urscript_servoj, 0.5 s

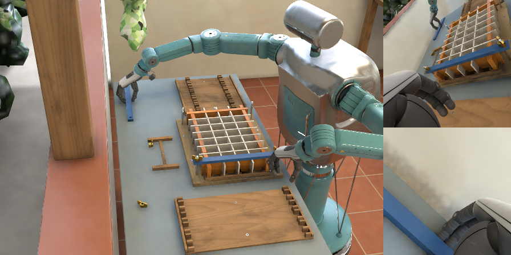R joints 97 51 -95 46 85 -43 16, 691 -524 815, 0 0 -100, 96 -27 0, 22, tips 15 29 124, 24 67 125, 6 66 125. L joints 137 81 -112 105 123 -71 -44, 466 351 968, 0 0 -100, -42 91 0, 40, tips 15 -19 124, 24 -74 125, 7 -75 125. Torso joints 188. Base. Camera 1235 1268 1933, -36 -74 -56, -91 42 2
servoj([1.7003, 0.8915, -1.6664, 0.8080, 1.4783, -0.7570, 0.2709]) # right
rq_move(196) # right
set_thumb([0.015, 0.029, 0.124]) # right
set_index([0.024, 0.067, 0.125]) # right
set_middle([0.006, 0.066, 0.125]) # right
servoj([2.3880, 1.4184, -1.9521, 1.8310, 2.1386, -1.2469, -0.7641]) # left
rq_move(148) # left
set_thumb([0.015, -0.019, 0.124]) # left
set_index([0.024, -0.074, 0.125]) # left
set_middle([0.007, -0.075, 0.125]) # left
set_torso([0.188])
set_base([0.000, 0.000, 0.0000])

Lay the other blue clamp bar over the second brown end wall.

servoj([1.7241, 0.9050, -1.6641, 0.8328, 1.4648, -0.7813, 0.2828]) # right
rq_move(245) # right
set_thumb([0.017, 0.056, 0.115]) # right
set_index([0.022, 0.053, 0.121]) # right
set_middle([0.005, 0.053, 0.120]) # right
servoj([2.3888, 1.4196, -1.9519, 1.8317, 2.1386, -1.2476, -0.7642]) # left
set_base([0.000, 0.000, -0.0002])
